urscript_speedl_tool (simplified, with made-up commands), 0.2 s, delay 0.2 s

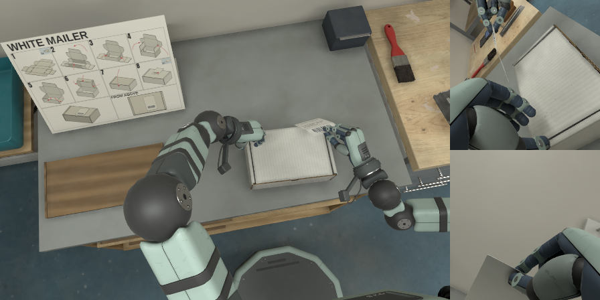R 253 811 312, -61 50 61, 0 -78 63, 0, tips 13 37 103, 14 44 105, 5 38 53, -9 36 47. L 59 853 291, 0 100 -1, -94 0 -35, 24, tips 12 -21 105, 18 -58 105, 3 -57 105, -10 -58 102. Base. Camera 1006, -1 95 31, 100 1 0

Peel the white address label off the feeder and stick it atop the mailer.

right: speedl(in_tool([0.000, 0.000, 0.000, 0.00, 0.00, 0.00]), a=5)
right: rq_move(255)
right: set_thumb([0.000, 0.000, 0.000])
right: set_index([0.000, 0.000, 0.000])
right: set_middle([0.000, 0.000, 0.000])
right: set_ring([0.000, 0.000, 0.000])
left: speedl(in_tool([0.000, 0.000, 0.000, 0.00, 0.00, 0.00]), a=5)
left: rq_move(179)
left: set_thumb([0.000, 0.000, 0.000])
left: set_index([0.000, 0.000, 0.000])
left: set_middle([0.000, 0.000, 0.000])
left: set_ring([0.000, 0.000, 0.000])
set_base([0.000, 0.018, -0.06])
